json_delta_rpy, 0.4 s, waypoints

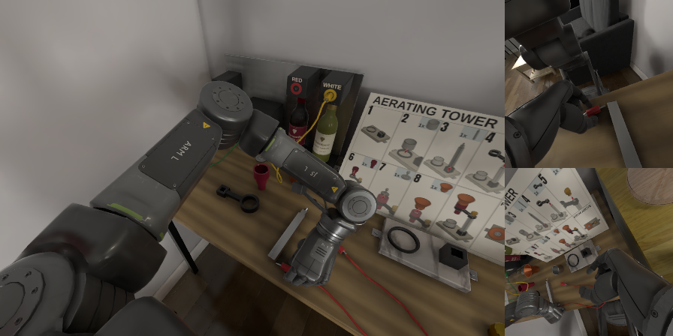R 434 -266 1050, -7 91 -42, 63 -28 -72, 17, tips 15 24 125, 15 70 125, 6 43 74, -10 41 66, -22 39 60. L 305 103 835, -4 31 -95, 99 12 -1, 9, tips 16 -30 125, 16 -65 125, 6 -43 74, -10 -40 66, -21 -39 59. Base. Head 34 40. Camera 96 46 1356, 59 43 -68, 56 -83 -4

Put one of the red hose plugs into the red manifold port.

{"right": {"position": {"x": -0.1, "y": -0.1, "z": 0.0}, "thumb": {"thumb_x": 0.0, "thumb_y": 0.2, "thumb_z": 0.0}, "index": {"index_x": -0.2, "index_y": 0.1, "index_z": 0.0}, "middle": {"middle_x": -0.1, "middle_y": 0.3, "middle_z": 0.2}, "ring": {"ring_x": 0.0, "ring_y": 0.1, "ring_z": -0.4}, "little": {"little_x": 0.2, "little_y": 0.0, "little_z": 0.0}}, "left": {"position": {"x": 0.1, "y": 0.5, "z": -1.7}, "rotation": {"roll": -0.1, "pitch": 0.0, "yaw": 0.0}, "grip": 0.00, "thumb": {"thumb_x": -0.7, "thumb_y": -8.0, "thumb_z": -0.7}, "index": {"index_x": 0.0, "index_y": 3.5, "index_z": 0.1}, "middle": {"middle_x": -0.1, "middle_y": -0.1, "middle_z": -0.2}, "ring": {"ring_x": -0.1, "ring_y": 0.1, "ring_z": 0.1}, "little": {"little_x": 0.3, "little_y": 0.0, "little_z": 0.1}}, "head": {"pan": -0.1, "tilt": 0.0}}
